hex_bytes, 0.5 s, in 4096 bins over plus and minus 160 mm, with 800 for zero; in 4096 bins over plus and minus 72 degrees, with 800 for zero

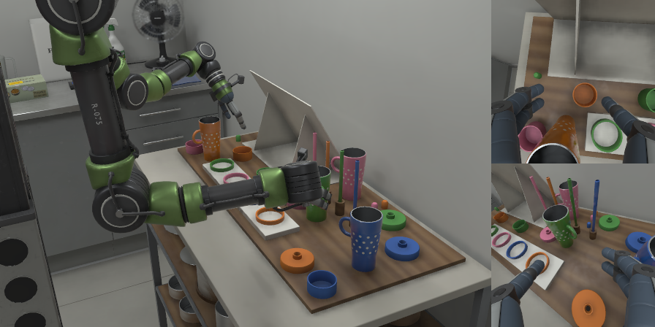R 114 630 1142, 38 62 69, 84 8 -53, 86, tips 0 -52 146, 12 50 147, -12 50 147. L -56 652 1719, 34 92 21, 40 7 -92, 86, tips 0 52 145, 12 -51 147, -12 -51 147. Base. Camera 1698, -2 43 90, 100 4 0

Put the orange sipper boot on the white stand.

39FC4F6E15F150EADE51780080080080080080080080080075C912A367D4700784527800800800800800800800800800800800800
